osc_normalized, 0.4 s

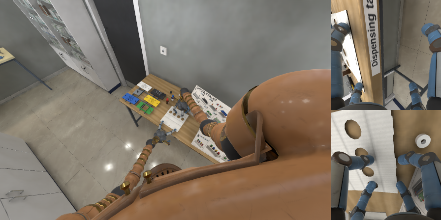R 602 -452 829, -13 6 -99, -40 -92 0, 81, tips 0 -49 179, 50 0 179, 1 51 179, -50 0 179. L 495 -222 753, 39 -68 -62, -83 3 -55, 195, tips 0 110 179, 110 1 179, 0 -110 179, -110 0 179. Base. Head -25 57. Camera 98 -32 1853, 49 -23 -84, -42 -91 0

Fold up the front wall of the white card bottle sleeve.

[-0.043, 0.001, 0.002, -0.004, -0.005, 0.230, 0.21, 0.000, 0.000, 0.000, 0.000, 0.000, 0.000, 0.000, 0.000, 0.000, 0.000, 0.000, 0.000, 0.000, 0.000, 0.000, 0.000, 0.000, 0.000, -0.89, 0.000, 0.000, 0.000, -0.002, -0.006, -0.003, 0.000, 0.000, 0.000, 0.000, 0.000, 0.000, 0.000, 0.000, 0.000, 0.000, 0.000]
